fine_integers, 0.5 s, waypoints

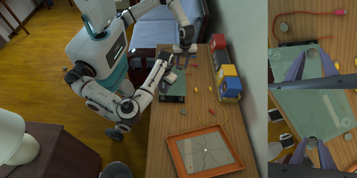R 410 -22 108, 0 0 -100, 92 -40 0, 31. L 471 193 109, 0 0 -100, 96 30 0, 41. Base. Camera 524 -527 861, -31 50 -81, 92 37 -12
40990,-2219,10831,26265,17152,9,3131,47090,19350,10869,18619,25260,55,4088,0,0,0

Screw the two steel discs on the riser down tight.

40949,-2206,10830,26274,17148,4,99,47103,19373,10895,18628,25251,55,88,0,-2,-1
